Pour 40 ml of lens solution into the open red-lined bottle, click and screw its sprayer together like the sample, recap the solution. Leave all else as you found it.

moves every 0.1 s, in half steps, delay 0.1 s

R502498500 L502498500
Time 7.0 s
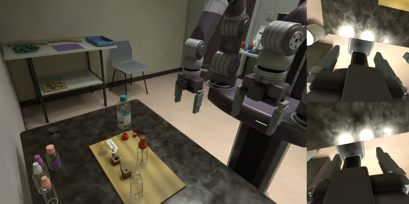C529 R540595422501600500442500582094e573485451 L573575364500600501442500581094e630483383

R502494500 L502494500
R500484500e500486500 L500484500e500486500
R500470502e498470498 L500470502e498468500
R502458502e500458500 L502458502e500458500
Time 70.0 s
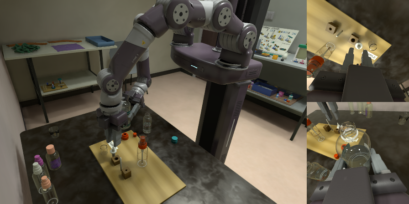C529 R472619434462543418409500542061e495526483 L471614385500600500416500555024e516508407

hold
hold
L500506502
L500514502
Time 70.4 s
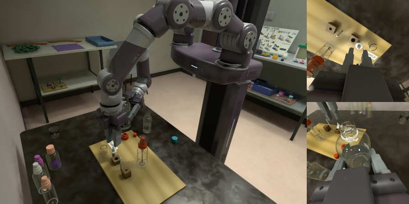C529 R472619434462542418409500542061e494526483 L471614385500600500416500555024e516508407

L498524504
L498530504
L500526504
L500516502
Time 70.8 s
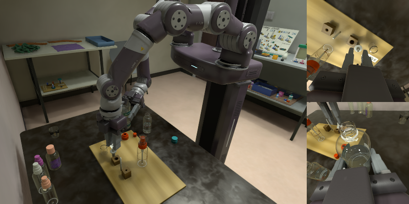C529 R472619434462542418409500542061e494526483 L471619385501600500416500555024e515513407

hold
L500500502
hold
hold
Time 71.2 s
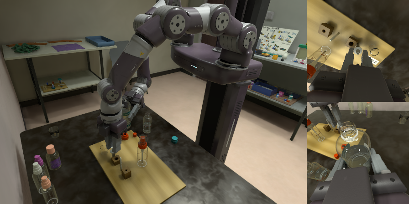C529 R472619434462542418409500542061e494526483 L470622385500600500416500555024e514515407

R502500502502500500528 L502496500500502502476
hold
R502500502
hold
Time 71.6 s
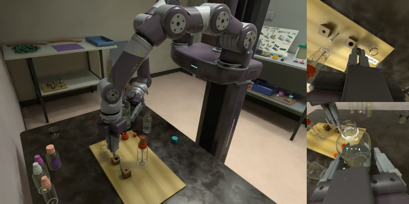C529 R472619434462543418409500542090e495526483 L470622385500600500417499556009e515514407

hold
hold
R502496502
R505492510
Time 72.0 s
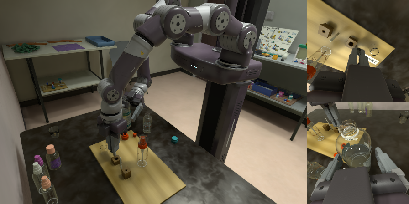C529 R472620434462543418409500542089e495526483 L470622385499600500417499556009e515514407

R510488523498502500500
R517480539498504500500 L502488502
R524472552500504500500 L502474502
R538470553500504500500 L504454498500498500500
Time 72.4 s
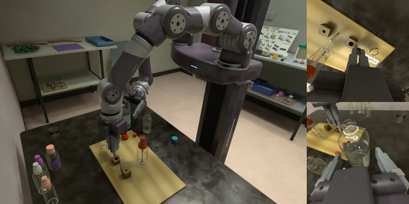C529 R474617438461543418410500543089e494524485 L470621385499600500417499556009e515513407

R553474544500504500500 L507438490500496498500
R575486517 L518432475500492498500
R589498488502498500500 L529434458500488498500
R592508468502494500500 L536448448500486500500
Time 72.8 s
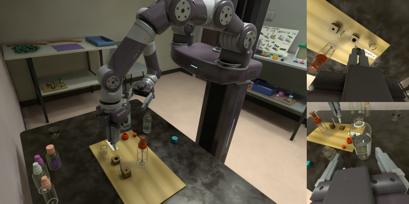C529 R485612447459543420411500545089e499520484 L472609382500600500415500553009e518504406

R585510464 L536468450500488500500
R560508472500496500500 L523484463500490498500
R537506485 L513494481
R516502495 L504498494498498500500
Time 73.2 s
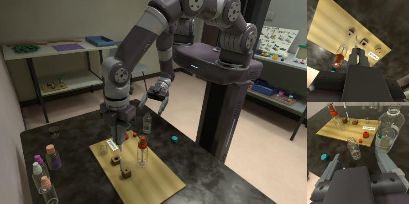C529 R502614440462544419409499542089e517523472 L478601372500600501411500545009e523499401

R506500500
hold
hold
R500498502 L500502506500500504500
